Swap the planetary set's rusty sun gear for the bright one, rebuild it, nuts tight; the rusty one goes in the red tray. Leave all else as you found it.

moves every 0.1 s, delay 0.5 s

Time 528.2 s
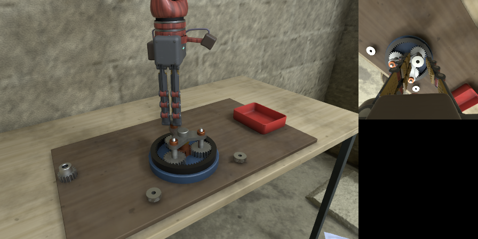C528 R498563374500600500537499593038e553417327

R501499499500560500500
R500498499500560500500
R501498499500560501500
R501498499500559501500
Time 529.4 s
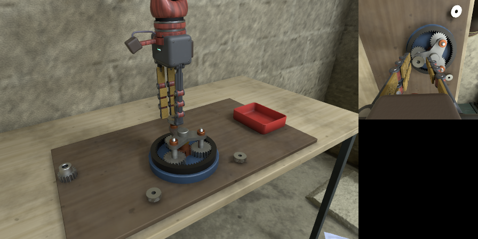C528 R498563374500600500536500407037e553417327

hold
R500498500501500500497
R500498500501500500497
R500498500500500501497
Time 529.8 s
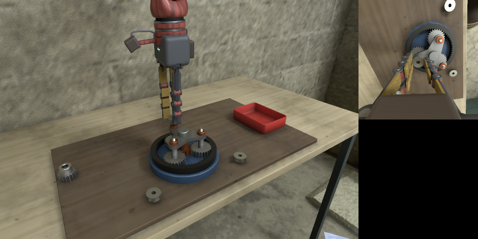C528 R498563374500600500535500406027e553417328

R500498500500500501497
R500498500500500500497
R500498500501500500497
R500498500501500500497
hold
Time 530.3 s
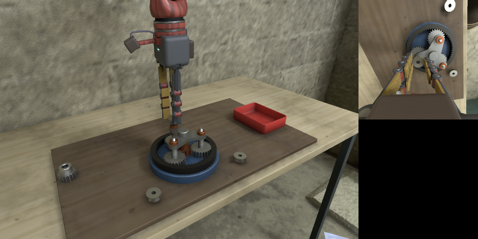C528 R498563374500600500535500406027e553417327

R500498500500500501497
hold
hold
R500498500501477500500
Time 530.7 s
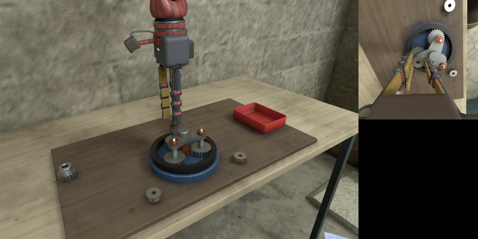C528 R498563374501600500535500406027e553417327

R500498500501453500500
R500498500501440500500
R500498500500439500500
R500498500500439500500
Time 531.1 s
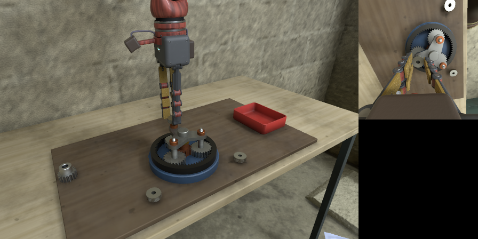C528 R498563374500600500536500407027e553417327

R500498500500440500500
R501498500501440500500
R501498500501439500500
R501498500500439500500
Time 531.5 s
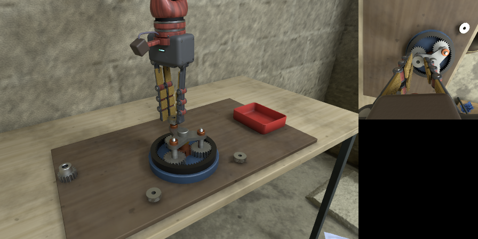C528 R498563374501600500592500461027e553417327

R501498500500440500500
R501498499500440500500
R501498499501440500500
R501498499501440500500
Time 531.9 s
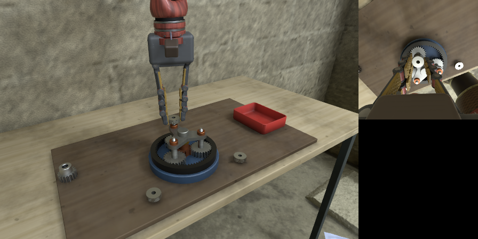C528 R498563374500600501595500532027e553417327

R501498499501440500500
R501498500501440499500
R501498500501440499500
R502498500501440499500
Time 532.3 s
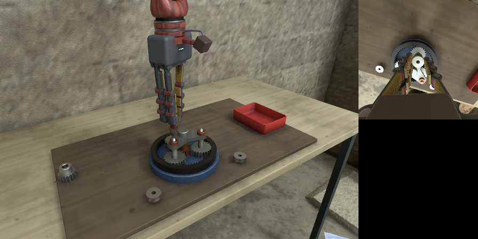C528 R498563374500600500541500591027e553417327

R502498500501440500500
R502498500500440500500
R502498500500440500500
R502498500501440500500
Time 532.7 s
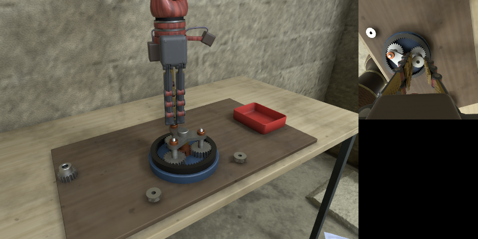C528 R498563374500600500451500587027e553417327

R501498500501440500500
R501498500501440500500
R501498500501444500510
R501498500501464500500
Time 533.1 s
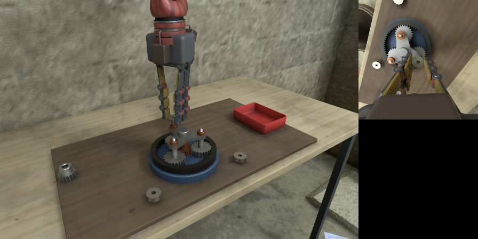C528 R498563374500600500405500532027e553417327

R501498501501490500500
R501498501500521500500
R501498501500545500500
R501499499500557500500
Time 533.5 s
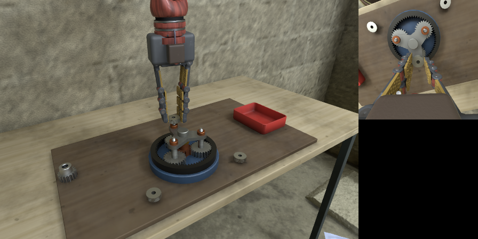C528 R498563374500600500411500454027e553417327

R501499499500560500500
R501499499500560500500
R501498499500560500500
R501498499500559501500
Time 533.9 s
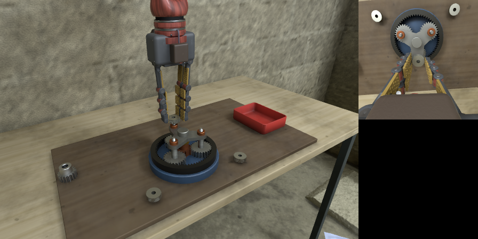C528 R498563374500600500402500479037e553417327

R501498499500559501500
R501499500499559501500
R501499500499560500500
R501498500499560500500
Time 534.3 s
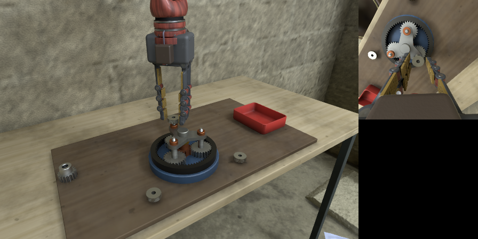C528 R498563374500600501418500558037e553417327

R501498499500559500500
R501498499500559500500
R501499499500559500500
R500498500500560501500
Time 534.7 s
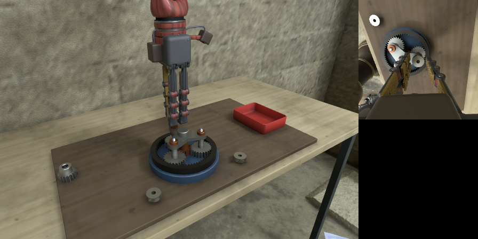C528 R498563374500600500487500599037e553417327

R501498499500560501500
R501498499499560501500
R501499499499559501500
R501499500500559500500
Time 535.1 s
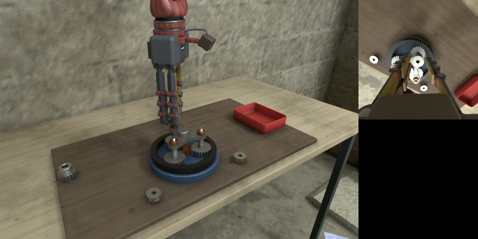C528 R498563374501600501563499577037e553417327

R501498500500559500500
R500498499500559500500
R501498499499560501500
R501499499499560501500
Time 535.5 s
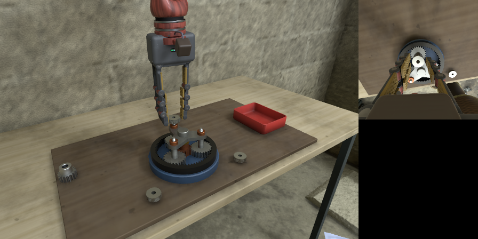C528 R498563374500600500599500516037e553417327

R501498500500556501487
R501498500500537500500
R501498499500517500500
hold
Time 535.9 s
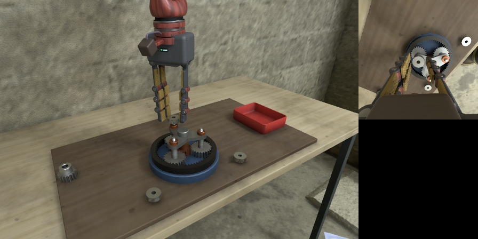C528 R498563374500600500579500438037e553417327

hold
hold
hold
hold
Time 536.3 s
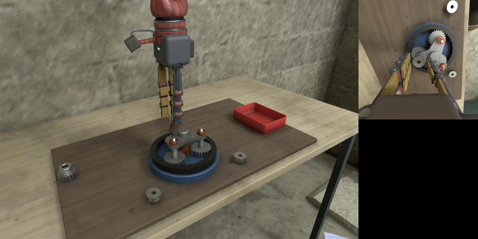C528 R498563374500600500535500406037e553417327

R500498500500500500496
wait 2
R501498500500477500500
R501498500501454500500
R501498500501441500500
R501498500501440500500
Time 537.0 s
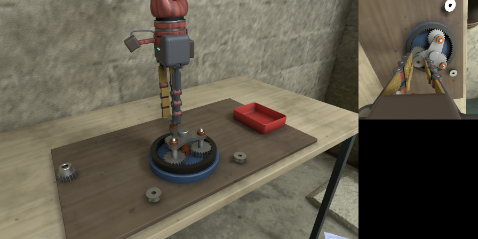C528 R498563374500600500535500406027e553417327

R501498500500440500500
R501498500500440500500
R501498500500440500500
R501498500501440500500
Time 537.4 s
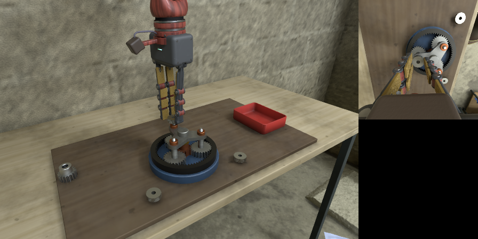C528 R498563374500600501576500434027e553417327

R501498500501440500500
R501498499501440500500
R501498500501440499500
R501498500501440499500
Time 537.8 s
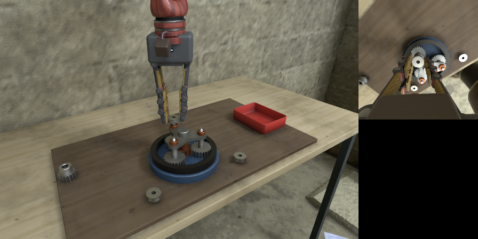C528 R498563374500600500598500522027e553417327

R501498500501440499500
R501498500501440500500
R501498500501440500500
R501498500501440500500
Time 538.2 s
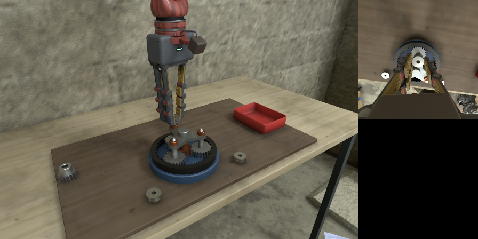C528 R498563374500600500550500587027e553417327

R501498500501440499500
R501498500501440499500
R501498500501440500500
R502498500501440500500
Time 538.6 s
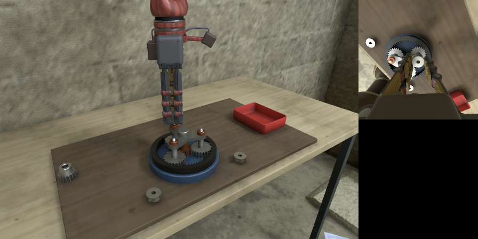C528 R498563374500600500470500595027e553417327

R501498500501440500500
R501498500501440500500
R501497500501440500500
R501497500500444500500
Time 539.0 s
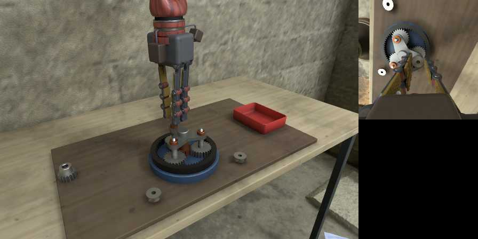C528 R498563374500600500414500551027e553417327

R501497500500463500500
R501498500500484500500
hold
hold
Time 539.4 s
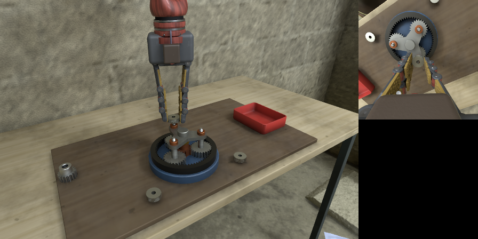C528 R498563374500600500404500471027e553417327

R500491501500508500500
R499485504500519500500
R494485513500536500500
R489492522500550500500
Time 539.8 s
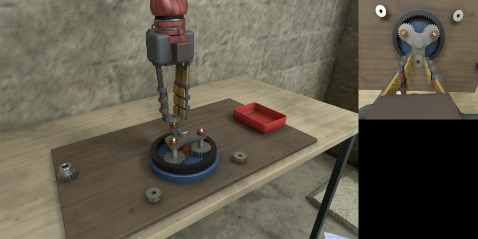C528 R498562374500600500419500441027e553417327

R485503529500559500500
R485512530500561500500
R487521526500561501500
R489524522501560501500
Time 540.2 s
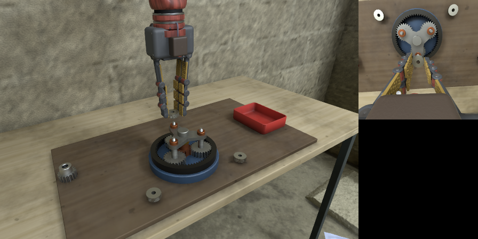C528 R496558377500600500404500472027e554416327

R492529517501560501500
R493531513501561501500
R495533509500561501500
R497532505500558501500
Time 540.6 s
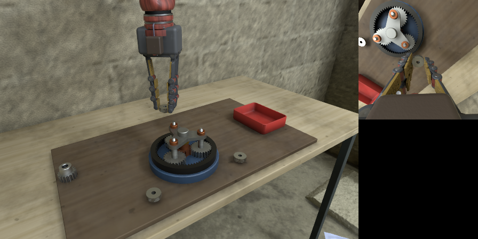C528 R490563388501600500410501544027e549424335

R500525502500544501500
R501517500500528500515
R501507499500513500500
hold
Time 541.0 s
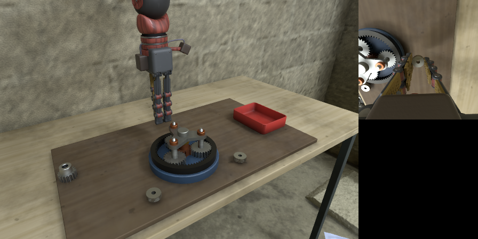C528 R487578394500600500482500598027e543435341

hold
R501499499
R501499499
hold
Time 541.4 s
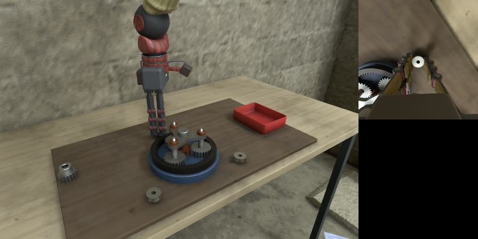C528 R487584395500600500518500598027e541441343

hold
hold
hold
hold
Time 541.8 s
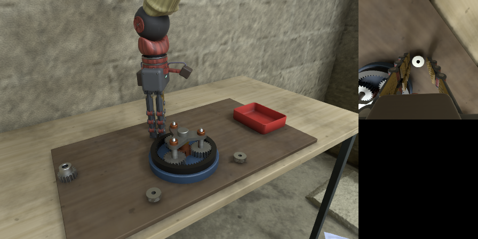C528 R487585395500600500517500598042e541441343

hold
R500498498
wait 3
R501490499
R501480498500501500500
R502466496501503500500
R504457492500506500490
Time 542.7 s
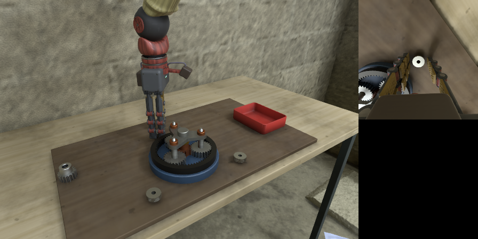C528 R487584394500600500517500598042e541441343

R509452482500508500500
R516455471500509500500
R522466459500510500500
R525477453499510500500
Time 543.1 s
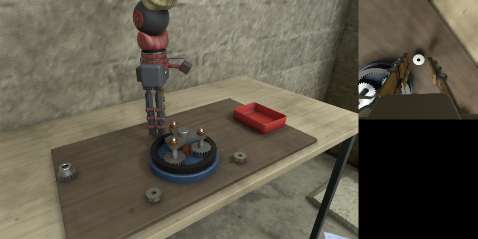C528 R487578394500600500519500598042e543436341

R526490453499510499500
R524499457499510499500
R518506467499510499500
R512508479499509500500
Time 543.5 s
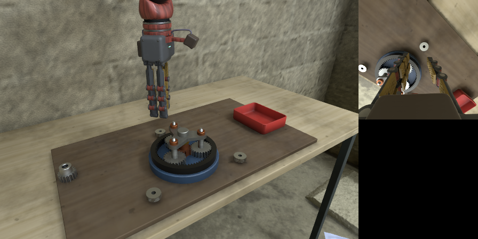C528 R493561384500600501531499595040e551420332

R506505490499506500500
hold
hold
hold
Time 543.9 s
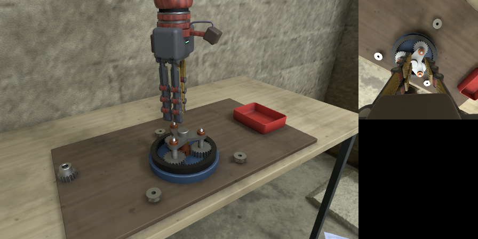C528 R502560367500600501544499590032e556412322

hold
R501503500
R502509500
R502512499
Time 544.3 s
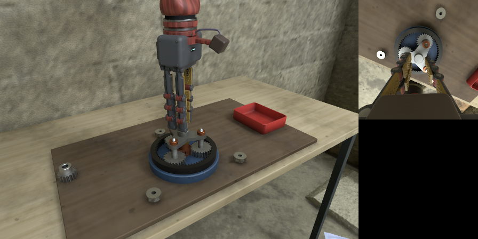C528 R503562365500600500548500587032e557412322

R501510499
R501505499
R501501500
hold
R501499500500500500485
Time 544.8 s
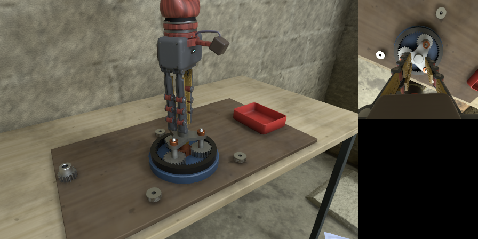C528 R503564365500600500548500587032e555414323

hold
hold
R501499499
hold
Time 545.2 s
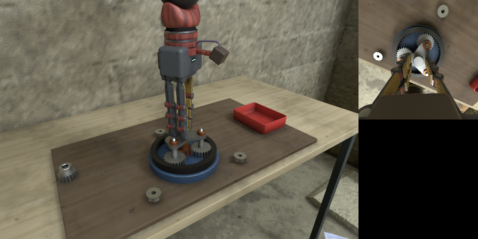C528 R503567365500600500548500588032e555415323

hold
hold
hold
hold
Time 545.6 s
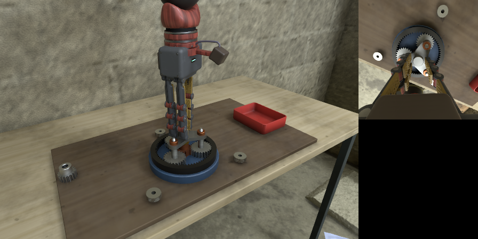C528 R503567365500600500548500588028e554415324

R501498500500500500490
hold
hold
hold
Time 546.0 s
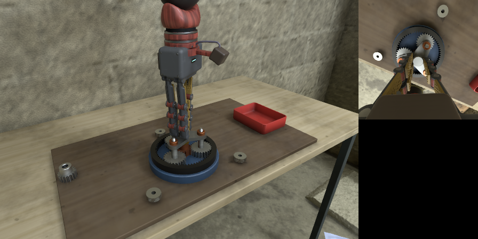C528 R503567365500600500548500588025e554415324

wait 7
R501493500
R501488500
R501484500
R501483500
R502481501
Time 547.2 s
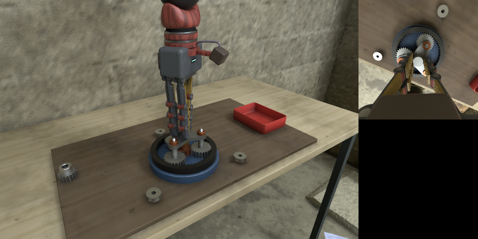C528 R503567365500600500548500588024e554415324

R504480503
R511483509
R519488516
R527495524
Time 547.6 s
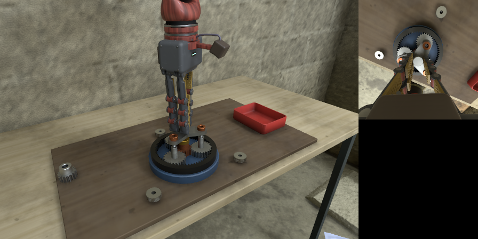C528 R504562365500600500548500588024e556413322

R532501530
R534508532
R534514532
R532520529
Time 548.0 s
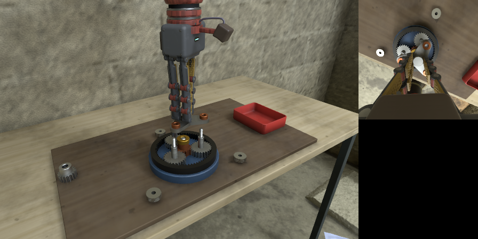C528 R507557368500600500548500588024e561410322

R530526526
R525531522
R519534517
R512532510
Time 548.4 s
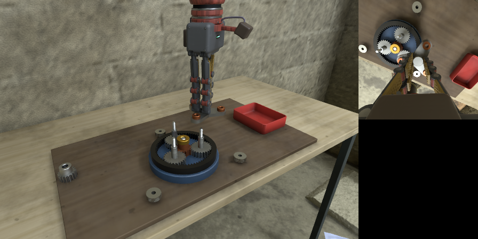C528 R521561382500600499548501588024e565411329

R506527505
R503519501
R502514499501500500510
R500506499501500500508
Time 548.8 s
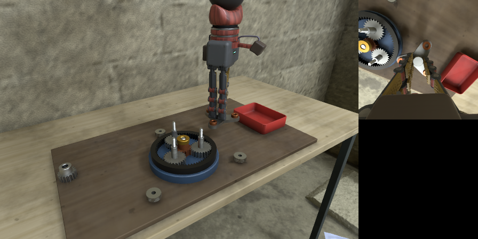C528 R530575391500600499548501587024e566419340

R500502498
hold
hold
hold
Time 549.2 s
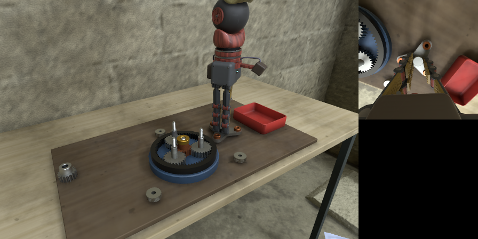C528 R532583392500600500548500588024e564425344

hold
hold
hold
hold
